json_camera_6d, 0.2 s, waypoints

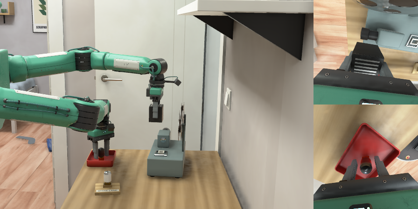R -240 217 1746, -1 98 20, -70 14 -70, 46. L -2 40 1783, -3 98 21, -12 20 -97, 58. Base. Camera 1414, 1 -98 -21
{"right": {"position": [-0.240, 0.217, 1.746], "rotation": [0.711, 0.150, -0.687, -0.703, 0.135, -0.698], "gripper": 0.046}, "left": {"position": [-0.002, 0.040, 1.783], "rotation": [0.993, 0.049, -0.110, -0.118, 0.204, -0.972], "gripper": 0.058}, "base": [0.000, 0.000, 0.000]}

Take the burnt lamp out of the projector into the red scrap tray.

{"right": {"position": [-0.240, 0.209, 1.745], "rotation": [0.711, 0.149, -0.687, -0.703, 0.135, -0.698], "gripper": 0.046}, "left": {"position": [-0.002, 0.041, 1.783], "rotation": [0.993, 0.050, -0.110, -0.118, 0.203, -0.972], "gripper": 0.048}, "base": [0.000, 0.000, 0.000]}
